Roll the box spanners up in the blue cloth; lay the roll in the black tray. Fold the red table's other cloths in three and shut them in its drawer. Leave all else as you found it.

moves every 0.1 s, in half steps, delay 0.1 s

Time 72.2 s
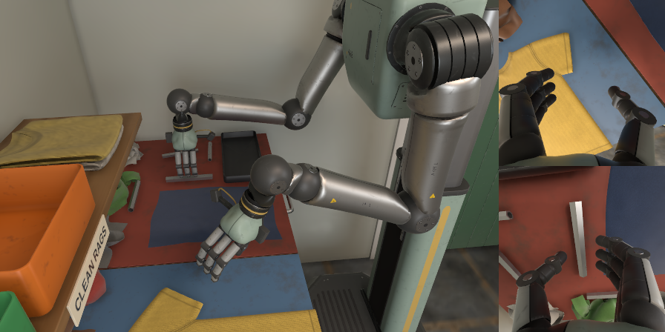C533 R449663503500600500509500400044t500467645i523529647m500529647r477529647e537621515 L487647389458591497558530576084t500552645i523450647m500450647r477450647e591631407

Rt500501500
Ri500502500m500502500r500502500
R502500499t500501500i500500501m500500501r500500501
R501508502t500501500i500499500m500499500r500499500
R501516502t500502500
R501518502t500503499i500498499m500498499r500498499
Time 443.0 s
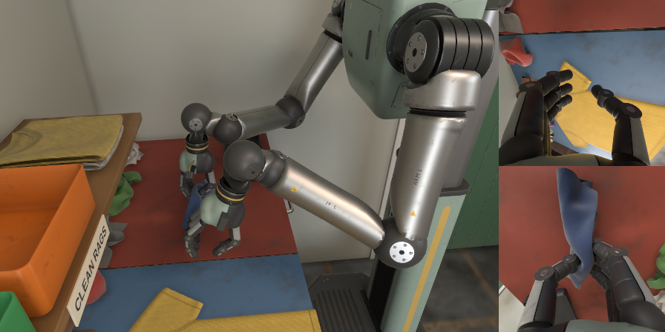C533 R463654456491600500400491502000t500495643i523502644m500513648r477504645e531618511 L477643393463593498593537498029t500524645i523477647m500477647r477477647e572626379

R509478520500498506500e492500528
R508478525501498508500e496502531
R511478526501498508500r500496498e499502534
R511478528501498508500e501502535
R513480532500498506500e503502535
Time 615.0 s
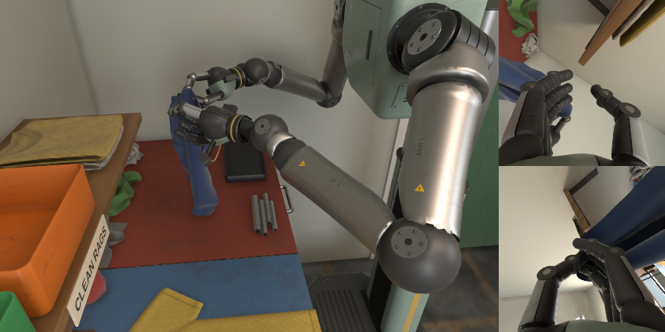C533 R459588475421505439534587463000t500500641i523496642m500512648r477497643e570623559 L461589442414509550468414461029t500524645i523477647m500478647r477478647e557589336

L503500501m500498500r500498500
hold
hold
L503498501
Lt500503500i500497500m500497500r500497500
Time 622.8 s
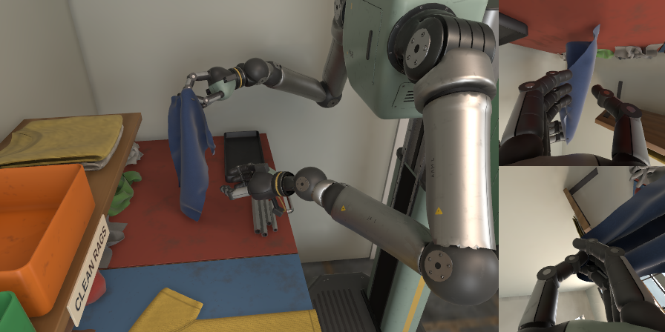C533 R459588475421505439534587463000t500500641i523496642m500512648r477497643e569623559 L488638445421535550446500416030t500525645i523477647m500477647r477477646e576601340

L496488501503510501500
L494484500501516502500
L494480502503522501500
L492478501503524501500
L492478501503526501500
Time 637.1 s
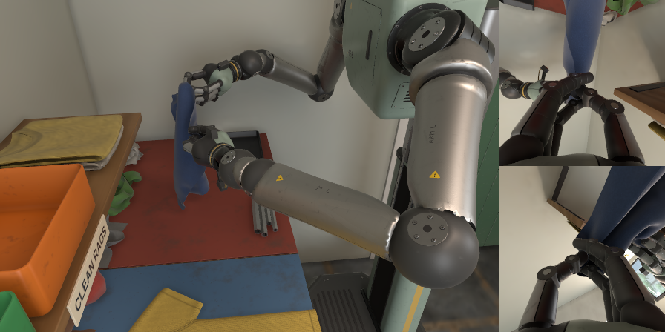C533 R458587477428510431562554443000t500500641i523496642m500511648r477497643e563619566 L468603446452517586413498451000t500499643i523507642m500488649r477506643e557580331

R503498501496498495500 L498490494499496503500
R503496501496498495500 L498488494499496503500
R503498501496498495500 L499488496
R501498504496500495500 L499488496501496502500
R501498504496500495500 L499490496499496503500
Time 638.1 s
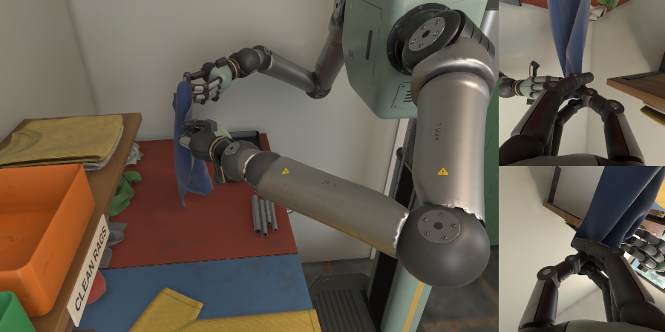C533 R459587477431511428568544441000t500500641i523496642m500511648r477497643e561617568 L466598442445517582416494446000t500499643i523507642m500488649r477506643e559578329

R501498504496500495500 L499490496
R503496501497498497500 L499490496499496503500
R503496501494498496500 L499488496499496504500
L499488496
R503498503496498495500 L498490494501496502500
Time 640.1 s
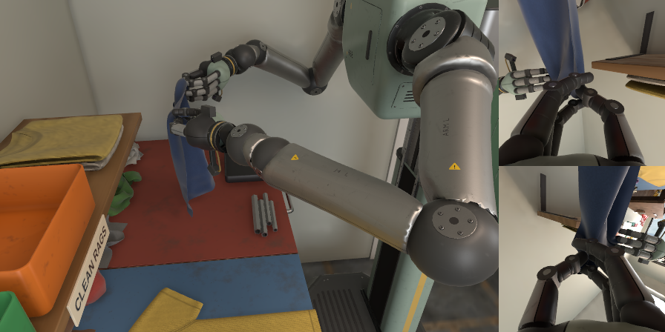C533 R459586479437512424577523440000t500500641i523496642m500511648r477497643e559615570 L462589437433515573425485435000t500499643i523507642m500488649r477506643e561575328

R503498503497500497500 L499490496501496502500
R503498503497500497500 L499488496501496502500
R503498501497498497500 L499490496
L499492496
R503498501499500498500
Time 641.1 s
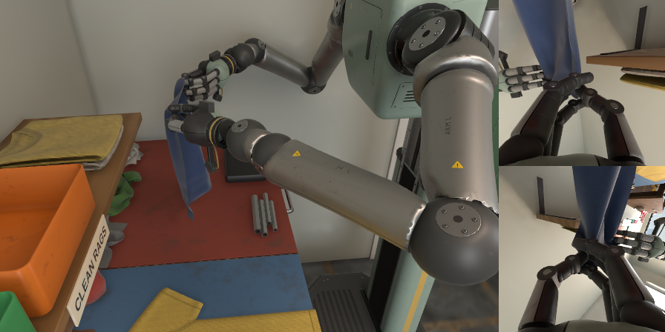C533 R459586479438512423578517440000t500500641i523496642m500511648r477497643e558614571 L461586435431514571428483433000t500499643i523507642m500487649r477506643e561574327

R503500501
hold
hold
hold
R503498501
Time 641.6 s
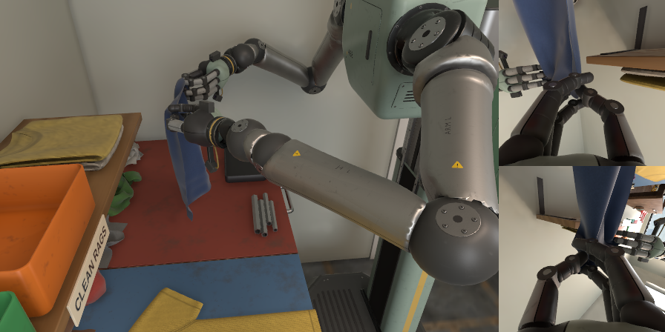C533 R459586479438512423578517440000t500500641i523496642m500511648r477497643e558614571 L461586435431514571428483433000t500499643i523507642m500487649r477506643e561574327

hold
B494501501
B482504501
L508496499499500503500 B467508500
B455511500
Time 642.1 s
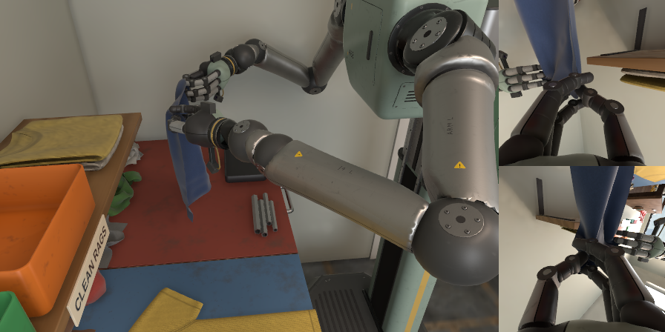C533 R460587479438513422578517440000t500500641i523496642m500511648r477497643e561614571 L462586435431514571428484433000t500499643i523507642m500487649r477506643e564574327

B449512500
L508496497 B449511500
B455510500
B468507500
B484504500
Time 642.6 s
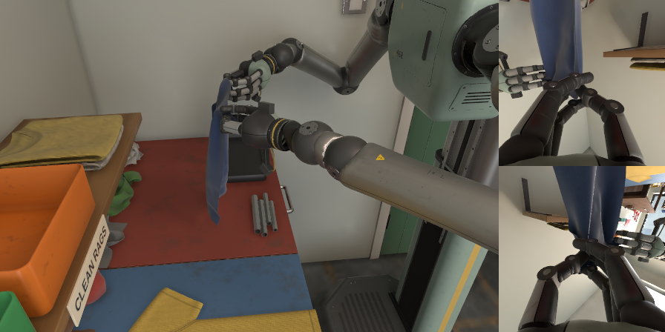C533 R489585475438512422578518440000t500500641i523496642m500511648r477497643e587614567 L492585431431513571428482433000t500499643i523507642m500487649r477506643e590574323

hold
hold
hold
hold
hold
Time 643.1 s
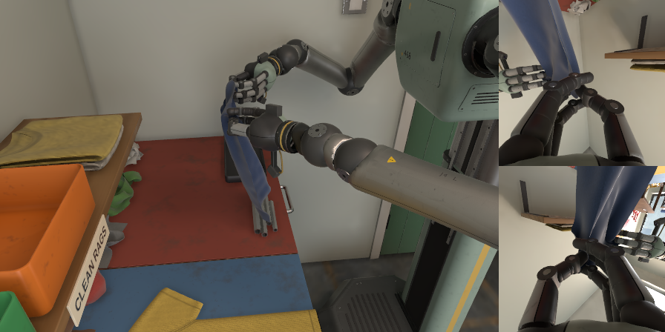C533 R491586474438513422578517440000t500500641i523496642m500511648r477497643e591614566 L493586430431514571428483433000t500499643i523507642m500487649r477506643e594574322

hold
hold
hold
hold
hold
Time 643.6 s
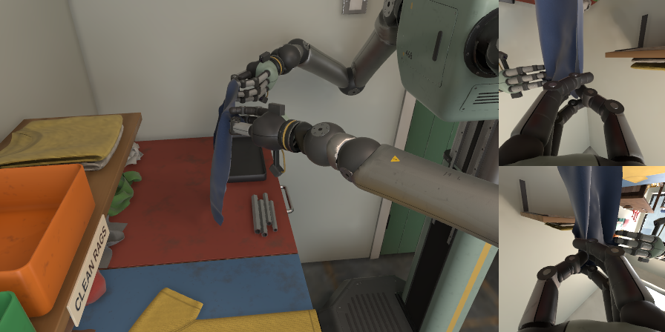C533 R492586474438513422578517440000t500500641i523496642m500511648r477497643e591614566 L494586430431514571428482433000t500499643i523507642m500487649r477506643e594574322

hold
hold
hold
hold
hold
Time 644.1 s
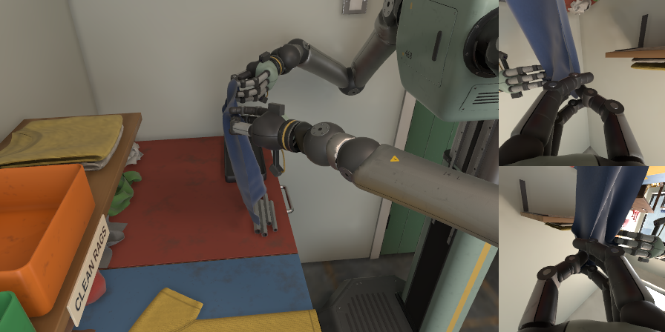C533 R492586474438512422578517440000t500500641i523496642m500511648r477497643e591614566 L494586430431513571428482433000t500499643i523507642m500487649r477506643e594574322

hold
hold
hold
hold
hold
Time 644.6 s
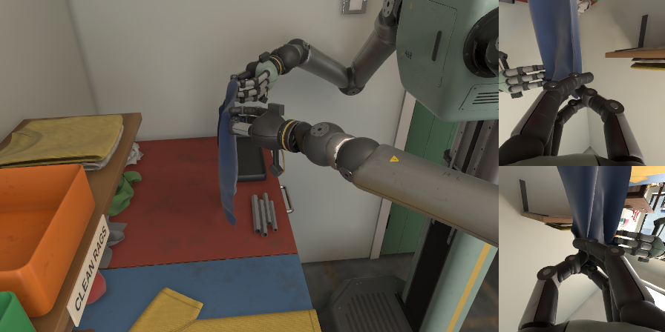C533 R492586474438512422578517440000t500500641i523496642m500511648r477497643e591614566 L494586430431513571428482433000t500499643i523507642m500487649r477506643e594574322

hold
hold
hold
hold
hold
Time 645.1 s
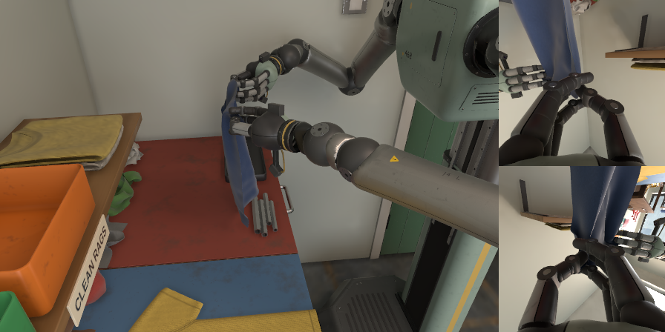C533 R492586474438512422578517440000t500500641i523496642m500511648r477497643e591614566 L494586430431514571428482433000t500499643i523507642m500487649r477506643e594574322

hold
hold
hold
hold
hold
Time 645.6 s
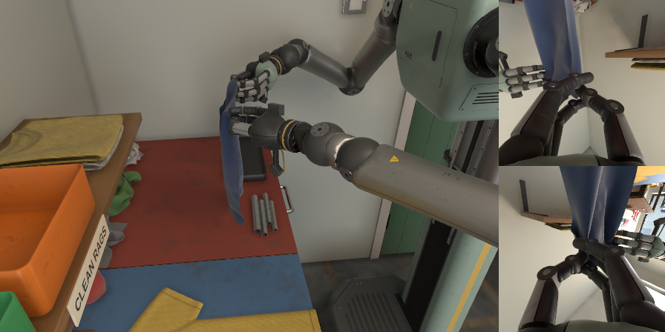C533 R492586474438512422578517440000t500500641i523496642m500511648r477497643e591614566 L494586430431514571428482433000t500499643i523507642m500487649r477506643e594574322

hold
hold
hold
hold
hold
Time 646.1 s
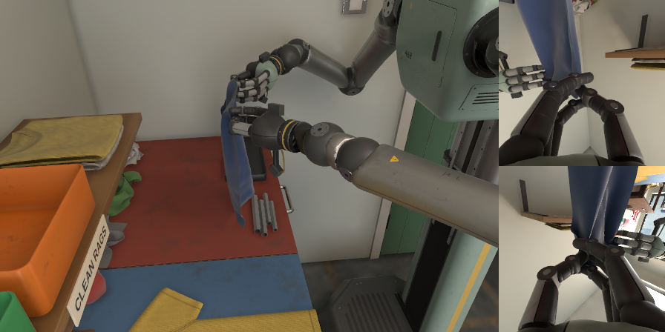C533 R492586474438512422578517440000t500500641i523496642m500511648r477497643e591614566 L494586430431514571428482433000t500499643i523507642m500487649r477506643e594574322

hold
hold
hold
hold
hold
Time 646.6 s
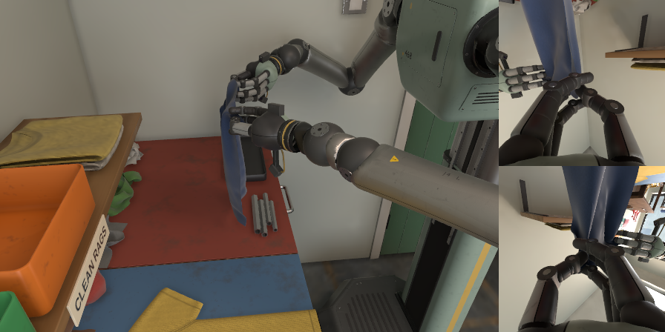C533 R492586474438512422578517440000t500500641i523496642m500511648r477497643e591614566 L494586430431514571428482433000t500499643i523507642m500487649r477506643e594574322

hold
hold
hold
hold
hold
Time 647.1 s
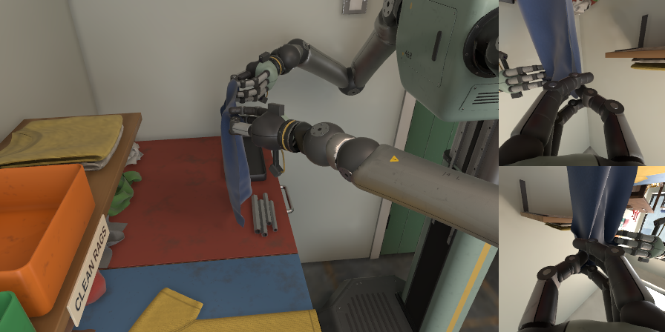C533 R492586474438512422578517440000t500500641i523496642m500511648r477497643e591614566 L494586430431514571428482433000t500499643i523507642m500487649r477506643e594574322

hold
hold
hold
hold
hold
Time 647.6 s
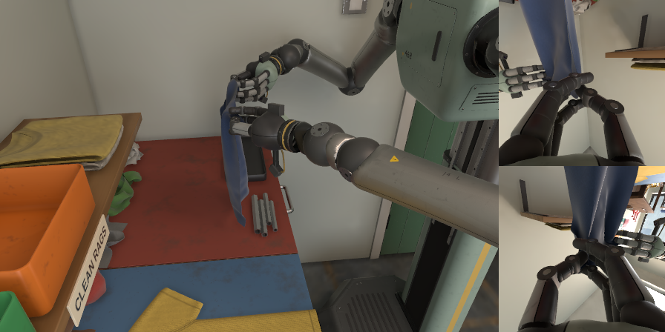C533 R492586474438512422578517440000t500500641i523496642m500511648r477497643e591614566 L494586430431514571428482433000t500499643i523507642m500487649r477506643e594574322

hold
hold
hold
hold
hold
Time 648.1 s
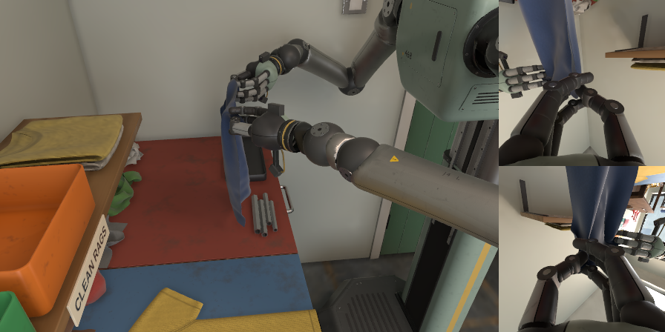C533 R492586474438512422578517440000t500500641i523496642m500511648r477497643e591614566 L494586430431514571428482433000t500499643i523507642m500487649r477506643e594574322

hold
hold
hold
R507498502500498500500 L506498500500502500500
R510498505497496499500 L511498501502504499500
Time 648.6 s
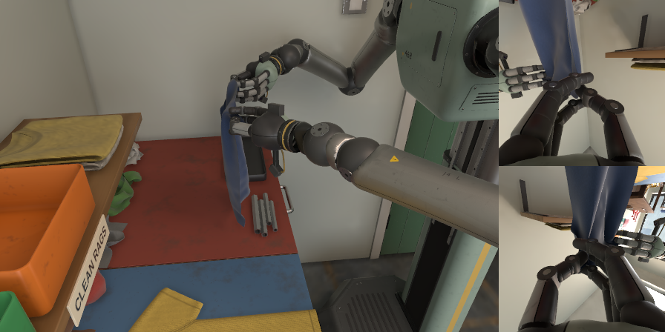C533 R492586474438512422578517440000t500500641i523496642m500511648r477497643e591614566 L494586430431514571428482433000t500499643i523507642m500487649r477506643e594574322

R512500504497496499500 L515500499504504499500
R512500504497494497500 L515500499504506499500
R512498504497494497500 L513500500503506497500
R513498506497494497500 L513500500503506497500
R513500506495494497500 L513498502504506499500
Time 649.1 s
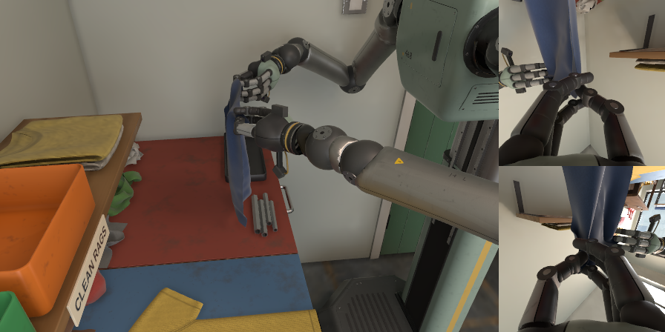C533 R495586475442512420581514443000t500500641i523496642m500511648r477497643e592613568 L497586430434513574425485436000t500499643i523507642m500487649r477506643e596573321

R512500504496494499500 L513498502504506499500
R512498504497494499500 L515498499504508499500
R512498504497494497500 L515500499504508499500
R512498504497494497500 L513500500504506499500
R512500504497494499500 L513500500503506497500
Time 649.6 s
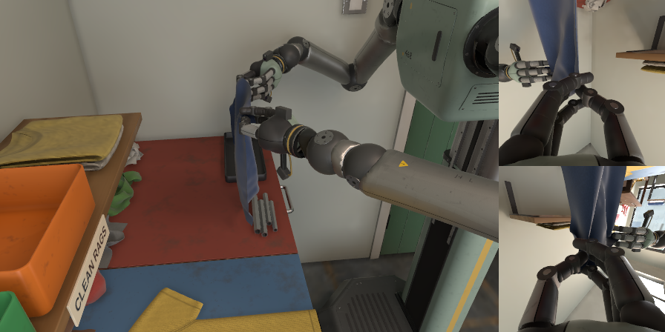C533 R497586476447510416585510448000t500500641i523496642m500511648r477497643e594612570 L500586430439511579421489440000t500499643i523507642m500487649r477506643e598572320

R512500504497494499500 L513498500503506497500
R512500504497494497500 L513498502504506499500
R512498504497494497500 L513500502504506499500
R512498504496494499500 L513500500504506499500
R512500504496496499500 L513500500504506499500
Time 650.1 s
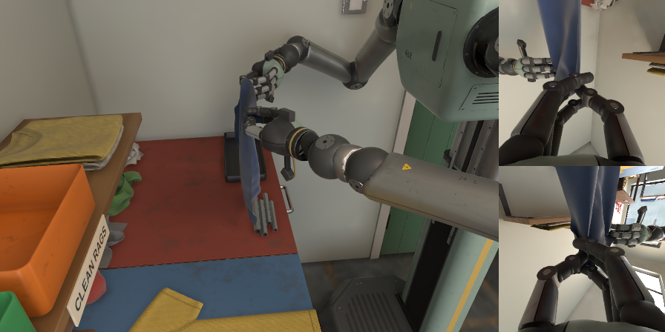C533 R500586477452509413587507452000t500500641i523496642m500511648r477497643e595611572 L503586431444510582417493444000t500499643i523507642m500487649r477506643e599571320

R512500504497496497500 L513500500504506499500
R512498504497494497500 L513498500503506497500
R513498506497494499500 L513498500503506497500
R513500506497494497500 L513500500504506499500
R512500504495494497500 L513500500506508498500
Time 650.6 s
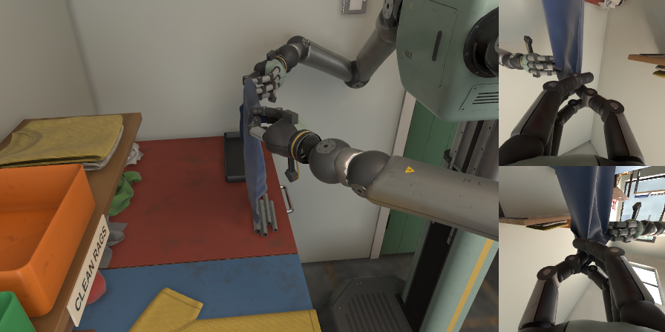C533 R503586478456508411590504456000t500500641i523496642m500511648r477497643e597610573 L506586430448508585414496449000t500499643i523507642m500487649r477506643e601570319

R512498504496494499500 L513500500506508498500
R512498504497494499500 L513500500504506499500
R512498504497494499500 L515500501502504499500
R509500503497496499500 L513498500502504499500
L506498500
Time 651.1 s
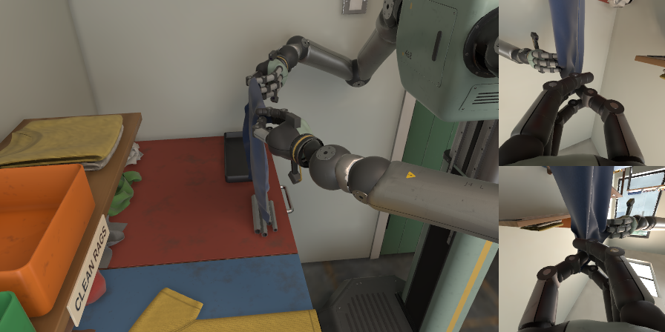C533 R506586479461506408592501461000t500500641i523496642m500511648r477498644e598610574 L509586431453505588412499453000t500499643i523507642m500487649r477506643e602570319

R503498501
hold
hold
hold
hold
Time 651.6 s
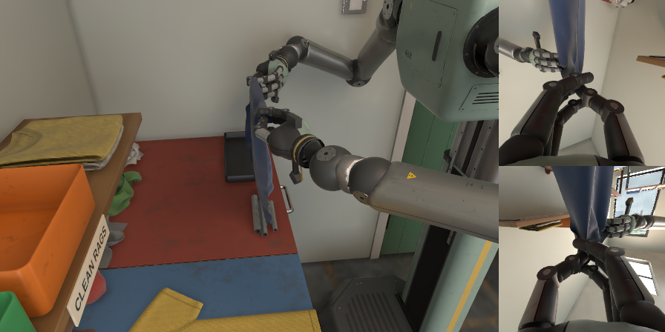C533 R506586479462505408592500462000t500500641i523496642m500511648r477498644e598610574 L510586431454505589411500454000t500499643i523507642m500487649r477506643e602570319

hold
R503498503
hold
hold
hold
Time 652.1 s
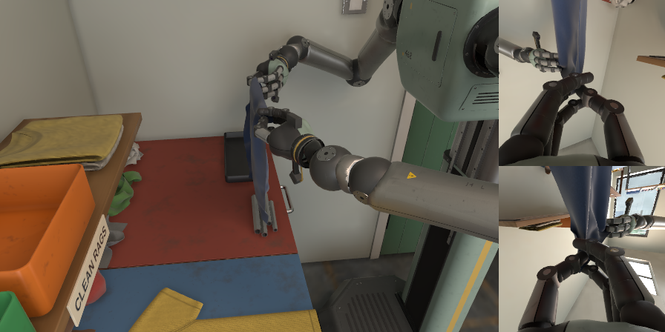C533 R506586480462505408592500462000t500500641i523496642m500511648r477499644e598609574 L510586431454505589411500454000t500499643i523507642m500487650r477506643e602570319

hold
hold
hold
hold
hold
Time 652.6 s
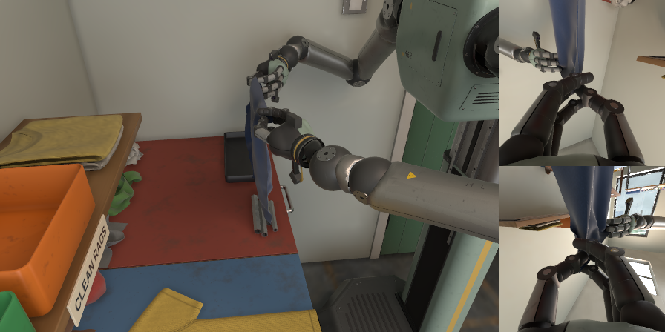C533 R506586480462505408592500462000t500500641i523496642m500511648r477499644e598609574 L510586431454505589411500454000t500499643i523507642m500487650r477506643e602570319

hold
hold
hold
hold
hold
